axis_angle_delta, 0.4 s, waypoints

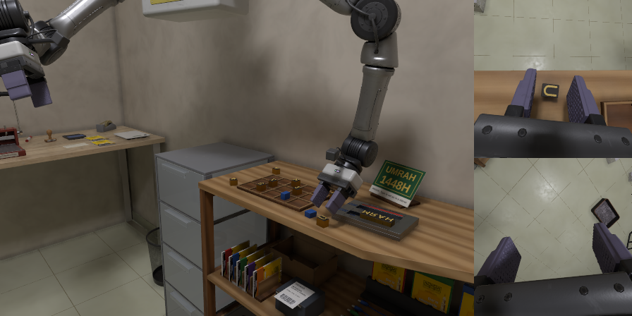R 517 -32 1203, 0 35 -94, 72 65 24, 94. L 93 483 922, 64 -28 -71, -41 -91 0, 42. Camera 889 738 1260, -81 -53 -26, -55 84 0

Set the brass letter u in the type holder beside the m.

right rotation: 0.03 0.12 -0.99 0.1
left position: 0.1 -0.3 -2.7; rotation: -0.05 -0.02 1.00 1.4
